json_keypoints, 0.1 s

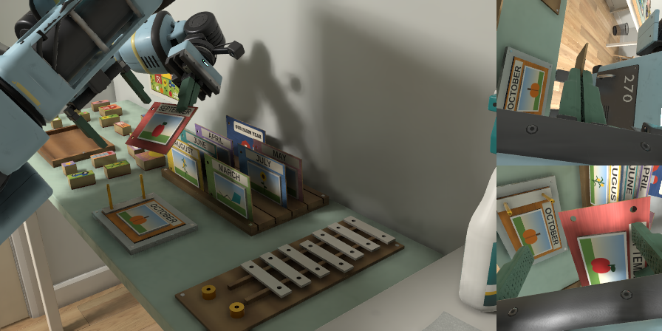R 388 69 974, 50 -11 -86, 86 14 48, 110. L 481 -7 995, -62 -62 -48, -63 4 77, 1. Base. Camera 40 -853 1278, 52 76 -39, 81 -58 -5
{"right": {"points": [328.0, 81.2, 1077.2, 331.9, 59.3, 942.6, 444.1, 77.8, 1005.5]}, "left": {"points": [555.6, 67.0, 1052.4, 474.1, -6.6, 1003.0, 487.3, -7.5, 986.9]}, "base": [0.0, 0.0, 0.000]}

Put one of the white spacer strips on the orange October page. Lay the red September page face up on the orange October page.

{"right": {"points": [327.6, 81.7, 1081.4, 334.1, 58.4, 947.1, 445.0, 77.9, 1012.1]}, "left": {"points": [546.3, 67.6, 1032.2, 457.3, -5.4, 996.6, 469.4, -7.6, 977.8]}, "base": [-0.1, -0.1, 0.000]}
